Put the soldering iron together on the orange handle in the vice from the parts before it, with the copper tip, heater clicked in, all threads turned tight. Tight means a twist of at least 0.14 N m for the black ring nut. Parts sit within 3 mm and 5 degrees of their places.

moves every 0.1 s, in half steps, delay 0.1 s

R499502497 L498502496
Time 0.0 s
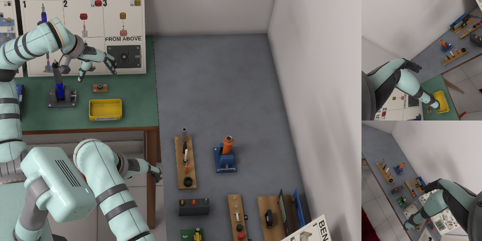C553 R487802424500600500593500538080t513490603i518589604m503590605e496786352 L454808515500600500408500462081t513510603i518411604m503410605e382817523

R498500496
R498498496
R498494496e490484494 Le497490498
R498490496e486476489 L499502497
R496486495e487476490 Le491486499
R496486495501500498500e488476493 L497504498e491486499
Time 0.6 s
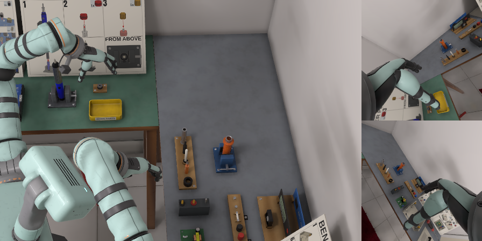C553 R487801424500600500592500538080t513490603i518589604m503590605e493783351 L454808515500600500408500462081t513510603i518411604m503410605e381816523

R498482496e488472493 Le488484500
R499478497e487470495 Le487480499
R499476497e487468495 Le487478499
R498474496e485464494 Le486476501
R498472496e485460494 L498502496e484474500
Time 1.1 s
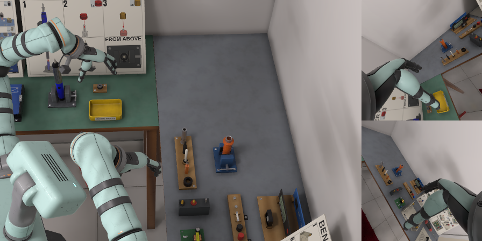C553 R486794424501600500592499538080t513490603i518589604m503590605e490775348 L454809515500600500408500462081t513510603i518411604m503410605e378813523

R498470496e485460494 Le482472499
R498468496e485458494 Le480470498
R499466497e484456495 Le480468498
R499464497e484454495 Le480468498
R499464497e484454495 Le480466498
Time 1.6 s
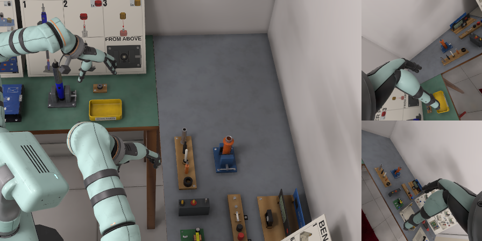C553 R486785424501600500592499538080t513490603i518589604m503590605e485763346 L454809515500600500408500462081t513510603i518411604m503410605e373806523

R499462497e482452494 L498502496e481464496
R499460497e481452496 Le481464496
R499458497e483454497 Le483464497
R500458496e483454497 Le483464497
R500460496e483454497 Le484464495
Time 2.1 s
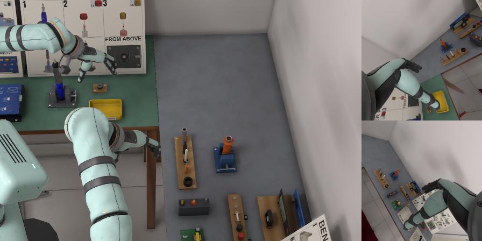C553 R486773424501600500592499538080t513490603i518589604m503590605e481750344 L454809515500600500408500462081t513510603i518411604m503410605e367798523

R499458497e482454499 Le486464496
R499460497e484454500 Le486464496
R499462497e487456499 Le486462496
R499462497e487456499 Le488464497
R499462497e487456499 Le489468498
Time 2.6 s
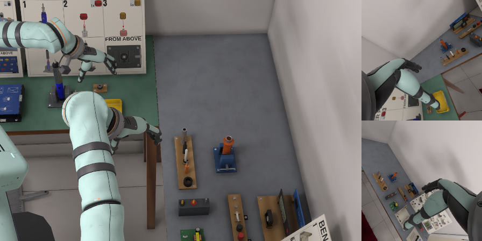C553 R486761424501600500592499538080t513490603i518589604m503590605e476737343 L454809515500600500408500462081t513510603i518411604m503410605e363788522

R499464497e487456499 L498500496e491470499
R499462497e487456499 Le493474500
R500462496e488458500 Le496480500
R500464496e488458500 Le497484501
R499466497e490458501 L498500496e497486501
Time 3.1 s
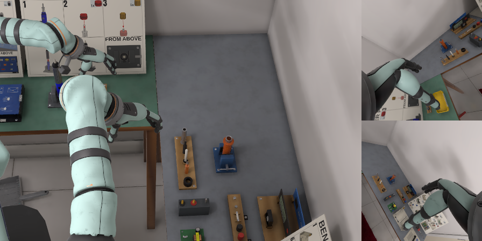C553 R486750424501600500592499538080t513490603i518589604m503590605e473725342 L454809515500600500408500462081t513510603i518411604m503410605e361781521

R499468497e491458499 Le497488501
R499470497e491458499 Le498490499
R499472495e494460499 Le498490499
R500474496e495466501 Le498490499
R499478497e493472503 Le498492499
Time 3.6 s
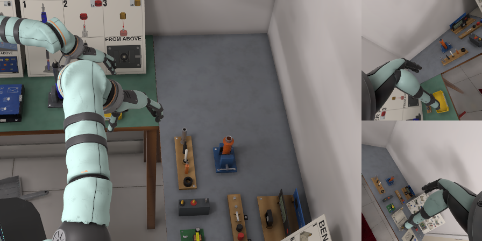C553 R486740424501600500592499538080t513490603i518589604m503590605e471714342 L454809515500600500408500462081t513510603i518411604m503410605e361779522

R499482497e493476503 L499500497e498494499
R499482497e492476502 Le498492499
R498484496e495480501 L498498496e498492499
R498488496e495484501 Le498492499
R499492495e495486501
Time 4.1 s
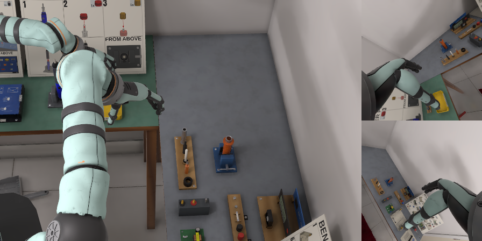C553 R487735424501600500592499538080t513490603i518589604m503590605e470707341 L454809515500600500408500462081t513510603i518411604m503410605e360777521

R499494495499500502500e495490501
hold
hold
hold
hold
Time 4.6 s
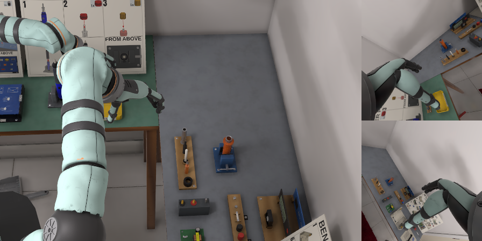C553 R487733424500600500592500538080t513490603i518589604m503590605e469705342 L454809515500600500408500462081t513510603i518411604m503410605e360777521

B501501499
R498500496 B504506496
B509514490
B516523484
R502502513500500500500 B522532478
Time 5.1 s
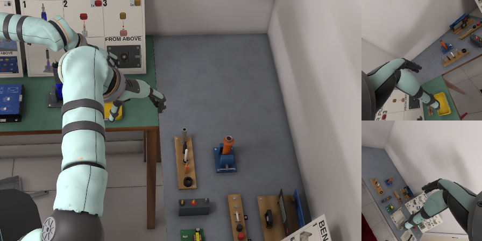C553 R488733425500600500593500536080t513490603i518589604m503590605e469705344 L457808517500600500407500464081t513510603i518411604m503410605e363777525

B528539472
B532545468
B535549466
B537551464
R500502496 B537552463
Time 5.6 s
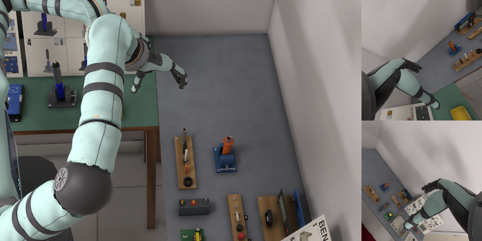C553 R500733445500600500597500525080t513490603i518589604m503590605e471706362 L480809539500600500403500475081t513510603i518411604m503410605e385777554

B536551464
B534547466
B531543469
B527537474
B521530480
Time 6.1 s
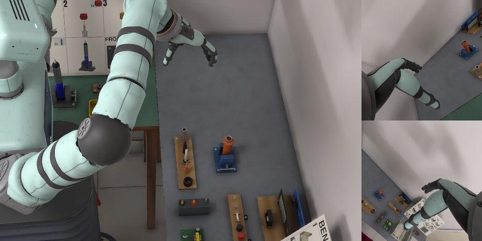C553 R516734464500600499599500512080t513490603i518589604m503590605e475706382 L508810559500600499401500488081t513510603i518411604m503410605e416776585

B514521486
B507511492
hold
hold
L506502494
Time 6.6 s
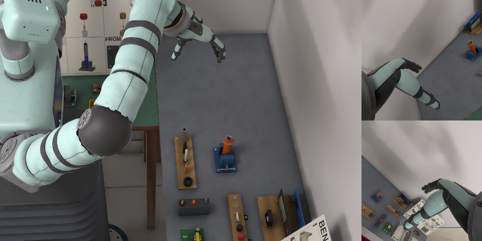C553 R519733464500600501600500508080t513490603i518589604m503590605e476707384 L515808561501600500400501491081t513510603i518411604m503410605e431775595

L505506503
hold
hold
L502500489500502500500
L500498484
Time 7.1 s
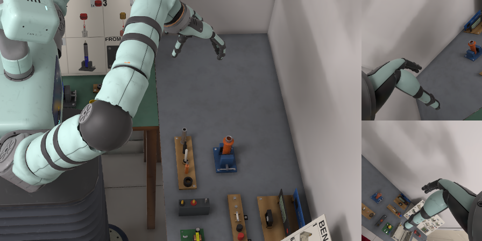C553 R519733467500600500600500508080t513490603i518589604m503590605e477706386 L515809563500600499400500491081t513510603i518411604m503410605e431776595

L502498485500500500500
hold
R496504500 L500502496
Li499500500m500510501
Li497500500m500537490
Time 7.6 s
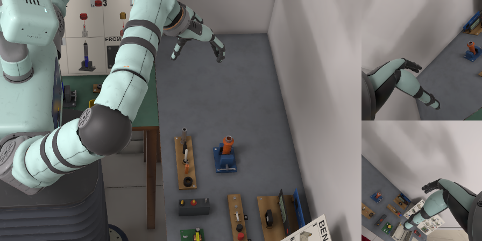C553 R519733465500600500600500508080t513490603i518589604m503590605e477706386 L515809562501600499400500492081t513510603i518411604m503411605e431776595

Li496500500m501550470
Li496500500m502538462
Lm502518470
hold
Lm500502494
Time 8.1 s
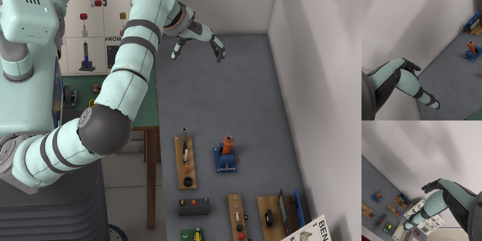C553 R519734465500600500600500508080t513490603i518589604m503590605e477706386 L515809562501600500400501492061t513510603i513412604m505462568e431776595

Lm500501495
L503502488t500495501i500505501
L502506478t500491500i500510496m500500498
L502516462t500489496i500512492
L503526444t500487489i500510489
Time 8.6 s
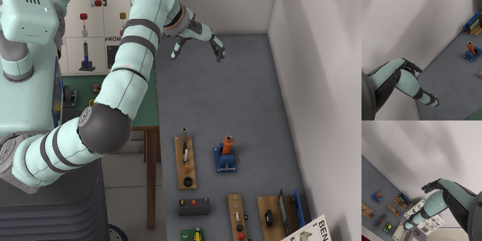C553 R519733466500600500600500508080t513490603i518589604m503590605e477706386 L515810560501600500400501492049t513504604i513421605m505464562e432776595

L505536429501500498500t500488487i500509488
L506544415t500489490i500510493
L505548405498500499500t500492496i500502499e529564478
L506548404499500497500i501505498m500500499e528568473
L505548405t500498499i500502499m500499500
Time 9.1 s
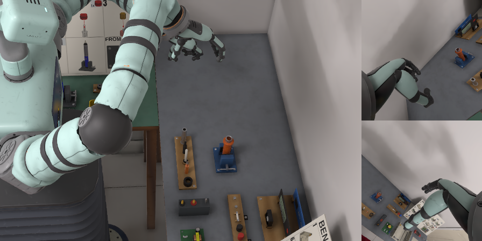C553 R519734465500600500600500508080t513490603i518589604m503590605e477706386 L517821539502600500400502492026t513487591i513434593m505464562e445789590

L504548404t500497499i501505498m500499500
L503552406499502497500t501488496i502512496m500500498
L503554409t500501500i500501501m500501500
L503560413t500501500i500501500
L503568420499500497500i499495502m500500501
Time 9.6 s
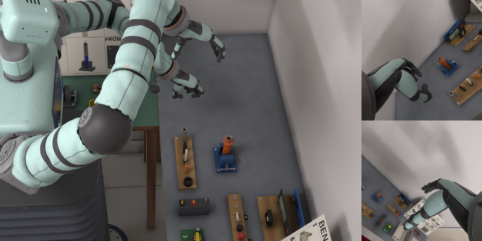C553 R519733465500600500600500508080t513490603i518589604m503590605e477706386 L520835514504600501400504493016t513481590i514442590m505464561e460807574

L503572432
L502576443
L501578456
L500574469i500499500
L498566480e477508514
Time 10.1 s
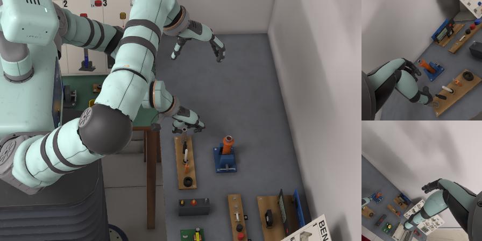C553 R519733465500600500600500508080t513490603i518589604m503590605e477706386 L521856499505600501400505493020t513484590i514438591m505463562e461822559

L498558487e479502520
L500548493e480500521
L499540497e481498524
L499530497e483496525
L498518496e486494524
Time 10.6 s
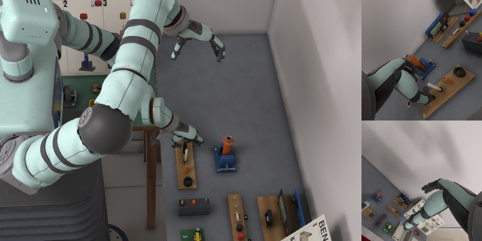C553 R519734465500600500600500508080t513490603i518589604m503590605e477706386 L521869497505600501400505493021t513484590i514438591m505463562e459826556

L498510496e487492525
L499506497e489492526
Le489490526
hold
hold
hold
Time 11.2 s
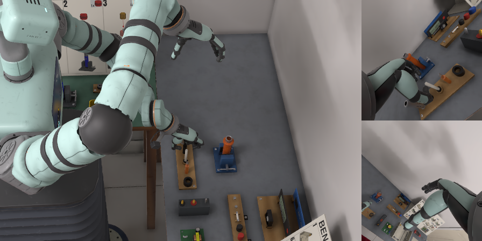C553 R519733465500600500600500508080t513490603i518589604m503590605e477706386 L521871497505600501400505493021t513484590i514438591m505463562e459826555

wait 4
L498502496
hold
hold
L499508497501500498500t501498500i500502500
L500516500t501495500i500505500
L499528502
L499536502i501505500
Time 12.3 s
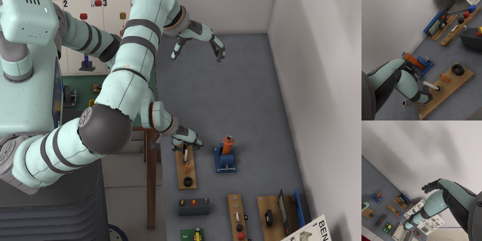C553 R519733465500600500600500508080t513490603i518589604m503590605e477706386 L521874497506600501400506493016t514481590i514441591m505463562e458826555

L500532500t500498500i500505500
L498522499i500505500
Lt500498500i500505500
L498504496t501497500i501505500
Lt501496500i501505500
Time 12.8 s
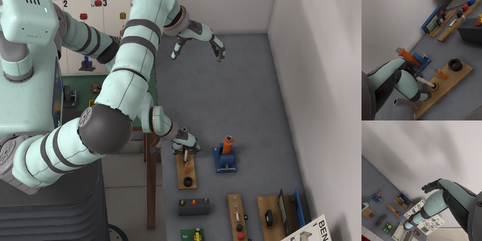C553 R519733465500600500600500508080t513490603i518589604m503590605e477706386 L522879497506600501400506493009t514477590i515448592m505463562e457828555

Li501505500
Lt500497500i500505500
Lt500497500i500505500
Lt500497500i501505500
Lt500496500
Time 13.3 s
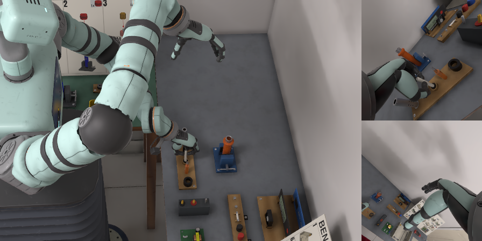C553 R519733465500600500600500508080t513490603i518589604m503590605e477706386 L521880497506600501400506493001t515473590i516454592m505463562e457828555

Lt500499499i500502499
Lt500498498i500502497m500500498
Lm500500497
Lt501495498i501504498
Lm500500497
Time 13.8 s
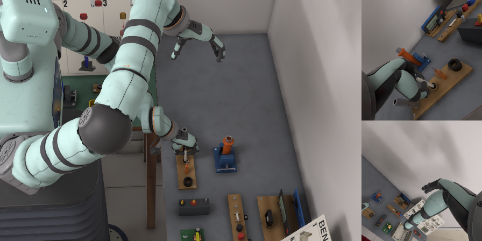C553 R519733465500600500600500508080t513490603i518589604m503590605e477706386 L521880497506600501400506493000t515473590i516456591m505463560e457828555

hold
L499500497t500496499m500500497
L499492497t500497500i500503499
L499478497t500497499e498484531
L499460497e500480535
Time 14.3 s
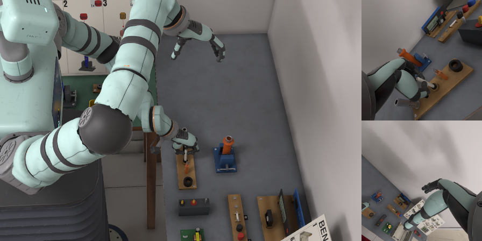C553 R519733465500600500600500508080t513490603i518589604m503590605e477706386 L522878497506600501400506493000t515472591i516456592m505463556e457828555

L499442497500498500500i501504498e500478535
L502422497e504472533
L508412498t501496498e511468532
L528414500m500500499
L547424503i500504497
